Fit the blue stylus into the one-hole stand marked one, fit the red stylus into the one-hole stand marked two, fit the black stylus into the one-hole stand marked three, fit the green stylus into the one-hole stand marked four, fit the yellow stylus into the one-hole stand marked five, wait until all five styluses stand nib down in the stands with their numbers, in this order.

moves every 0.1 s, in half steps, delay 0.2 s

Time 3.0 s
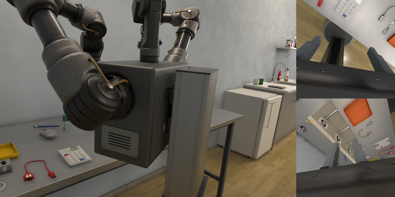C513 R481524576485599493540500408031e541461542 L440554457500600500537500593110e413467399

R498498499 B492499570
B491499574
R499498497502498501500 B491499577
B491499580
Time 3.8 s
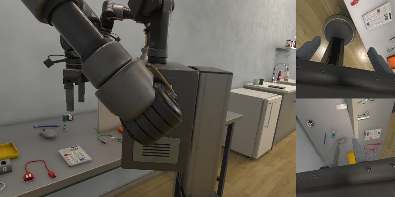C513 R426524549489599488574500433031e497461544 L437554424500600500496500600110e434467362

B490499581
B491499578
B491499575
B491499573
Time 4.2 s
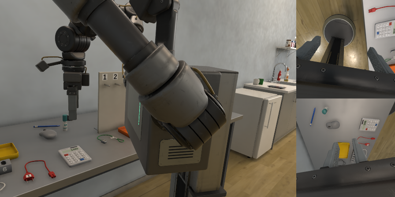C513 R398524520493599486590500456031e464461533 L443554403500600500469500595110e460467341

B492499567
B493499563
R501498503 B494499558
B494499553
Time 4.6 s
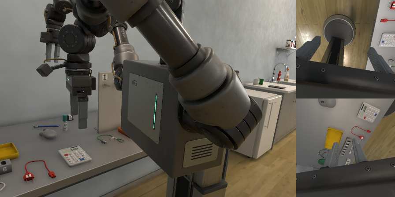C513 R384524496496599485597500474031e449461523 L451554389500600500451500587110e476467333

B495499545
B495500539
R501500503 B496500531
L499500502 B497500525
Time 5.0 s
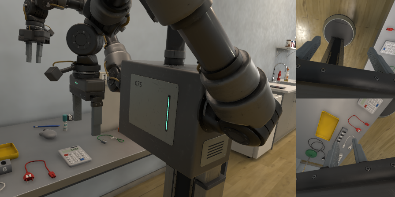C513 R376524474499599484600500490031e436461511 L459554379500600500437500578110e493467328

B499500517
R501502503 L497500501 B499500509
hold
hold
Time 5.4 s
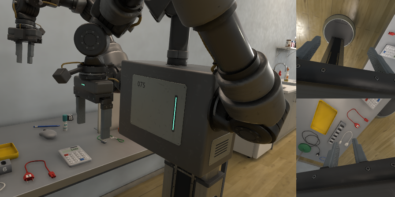C513 R373524463500599484600500498031e430461505 L463554375500600500431500573110e502467327

hold
hold
hold
R493500512494490500500
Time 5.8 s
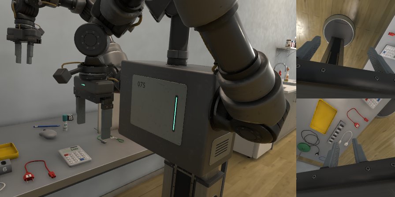C513 R373524463500599484600500499031e430461505 L463554375500600500431500572110e502467327

R485504531487480499500
R480518550481468499500
R476534564480458496500
R475552572484454496500
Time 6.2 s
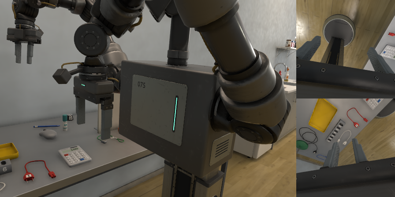C513 R372524466502598480600500506031e430463507 L463554375500600500431500572110e502467327

R475564572488452497500
R479572573491452496500
R482578577494452498500
R480582581496452499500
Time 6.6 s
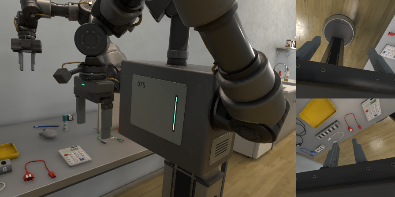C513 R366537483515594469590500543031e421468507 L463554375500600500431500573110e502467327

R480582582498452499500
R482582583502452501500
R480580582502454501500
R479580584503454503500
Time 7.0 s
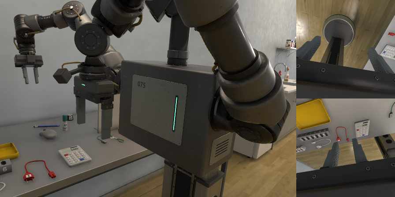C513 R362552498526593473572500569031e411473501 L463554375500600500431500572110e502467327

R478580586504454506500
R478580586503454508500
R477580588503454510500
R476578587504454512500
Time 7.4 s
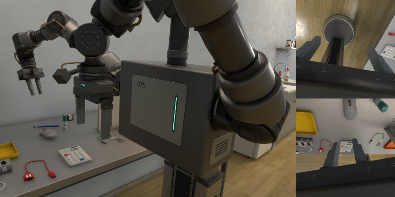C513 R357572520533593486540500592031e397488498 L463554375500600500431500572110e502467327

R472578586503454514500
R470578585501454518500
R469578582502456522500
R468572573499460523500
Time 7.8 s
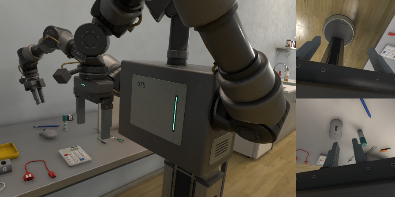C513 R353587537529596496510501599031e393499501 L463554375500600500431500573110e502467327

R472562558497466523500
R478548539498474521500
R483532521498484516500
R488514508498492510500
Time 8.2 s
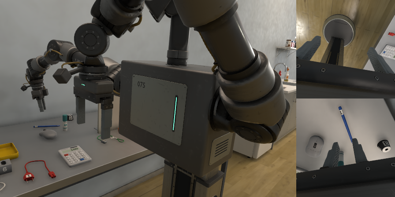C513 R346604554513599502477501597031e394514511 L463554376500600500431500573110e502467327

R496504500
hold
hold
R497510490
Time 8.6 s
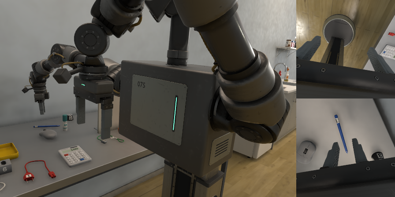C513 R344606556507600502472500596031e395515513 L463554375500600500431500572110e502467327

R495524481
R495544481
R497558486
R499556493
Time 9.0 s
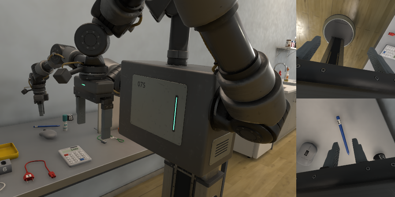C513 R344609554507600502472500596031e394516513 L463554375500600500431500572110e502467327

R499546497
R500534500
R500520500
R500508500
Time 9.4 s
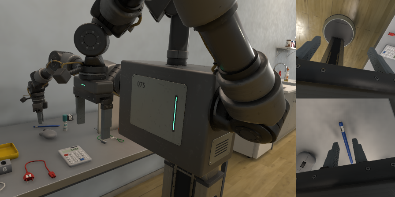C513 R343621552507600502472500596031e393524512 L463554375500600500431500572110e502467327

R501502498
hold
hold
hold
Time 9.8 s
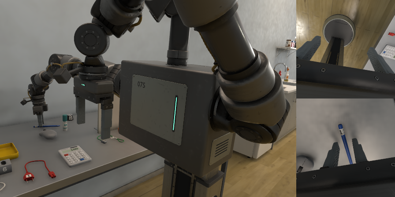C513 R343624552507600502472500596031e392527512 L463554375500600500431500573110e502467327

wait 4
R501502498
R500506500500498500500
R500510500
R502510501
R500510500
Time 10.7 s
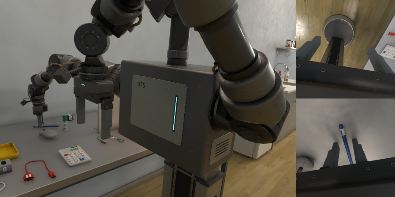C513 R343625552507600502471500596031e392528512 L463554375500600500431500572110e502467327

R500510500
R502510501
R500500500
hold
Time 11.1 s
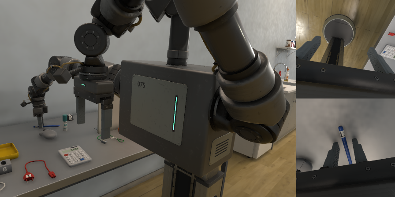C513 R343627552507600502471500596031e392530512 L463554375500600500431500572110e502467327

hold
hold
hold
hold
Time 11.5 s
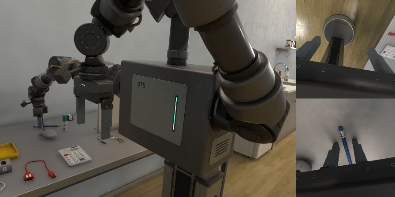C513 R343627552507600502471500596031e392530512 L463554375500600500431500572110e502467327

R500500500500500500469
hold
hold
hold
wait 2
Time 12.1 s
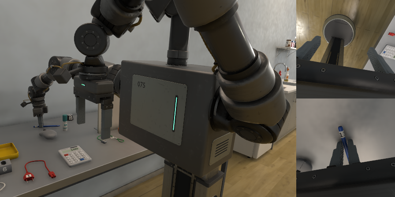C513 R343627552507600502471500596009e392530512 L463554375500600500431500572110e502467327

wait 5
R502500501
hold
hold
R501490498
R501476498
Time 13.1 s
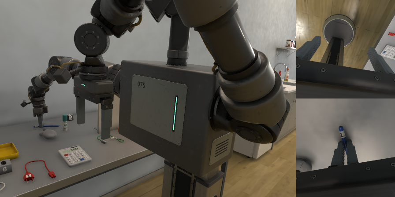C513 R343627552507600502471500596008e392530512 L463554375500600500431500572110e502467327

R500462500
R501452498
R501442498
R498432495499500502500
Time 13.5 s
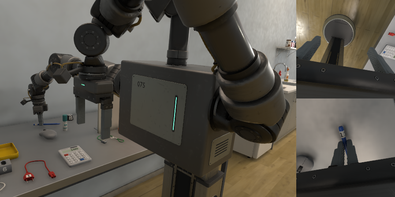C513 R343621552506600502471500596008e393523512 L463554375500600500431500572110e502467327

R486424486498496506500
R476420473496494509500
R472426458496492516500
R471436449494490521500
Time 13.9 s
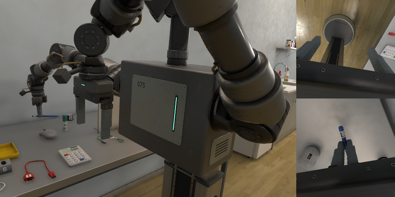C513 R341606550503600501469500595008e395510511 L463554375500600500431500572110e502467327

R475448449491490522500
R481460451490490520500
R487474462492492514500
R492482473496496511500
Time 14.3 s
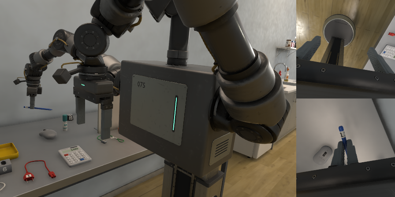C513 R335593539488599496463500593008e401497512 L463554375500600500431500572110e502467327

R495492485498498506500
hold
hold
hold
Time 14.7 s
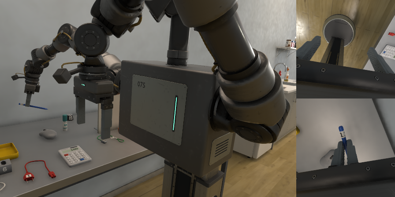C513 R334590535482598492460500592008e404494513 L463554375500600500431500573110e502467327

B499500499
B494500497
B487500495
R503498503499500502500 B481500492
B475500488
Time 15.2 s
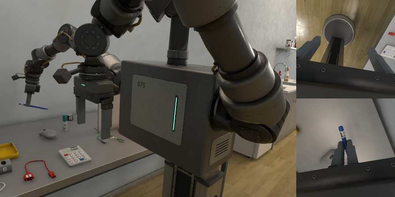C513 R334590535482598492460500592008e405494514 L463554376500600500431500573110e503467328

B469500484
B463501482
R503498499 B457501480
R506498502 B452501479
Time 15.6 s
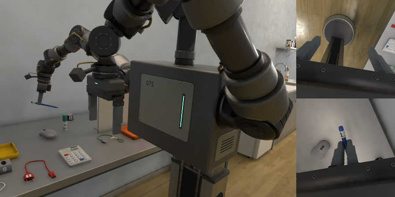C513 R349590552481598493464500593008e421494530 L471554387500600500434500575110e509467339

B447501477
B442501474
B438502472
B435502470
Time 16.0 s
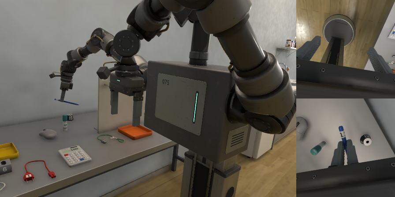C513 R371590575481598494469500595008e438494547 L483554403500600500439500579110e517467351

R503498503 B433502470
B431502470
B430502468
B428502468
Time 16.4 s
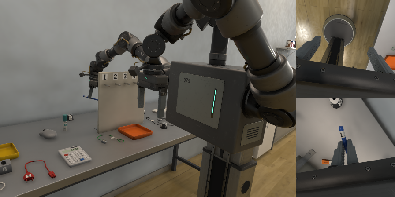C513 R407590607480598496478500598008e471494573 L503554426500600500446500584110e532467371

B427502467
B428502467
B429502467
B431502469
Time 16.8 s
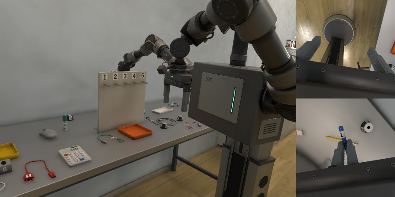C513 R455590642480598498489500599008e521494604 L531554452500600500456500590110e556467396

B432502470
L499500497 B435502470
B437502471
B442502474
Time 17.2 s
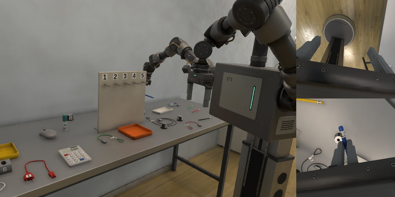C513 R500590668480598500499500600008e561494623 L556554471500600500465500594110e576467413

B445502476
B450501479
B454501481
B460501482
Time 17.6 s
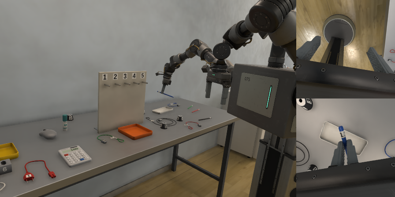C513 R539590687480598502507500600008e595494636 L579554485500600500473500596110e593467425

R497500497 B466501484
B473501489
R494500498 B478501491
B485501494
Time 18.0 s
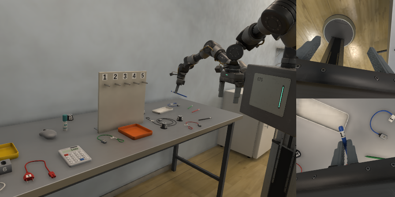C513 R563590696479598503512500599008e612494642 L594553493500600500477500597110e602467431

B491501497
hold
hold
hold
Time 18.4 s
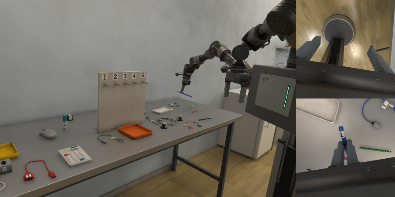C513 R574590699480598503514500599008e622494644 L601554496500600500479500598110e608467434

hold
hold
hold
L501500498
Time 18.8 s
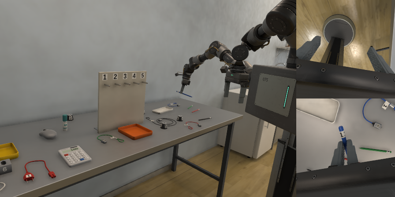C513 R573590699480598503514500599008e622494644 L600554496500600500479500598110e608467434

hold
hold
hold
R500496500501498507500 B500500500
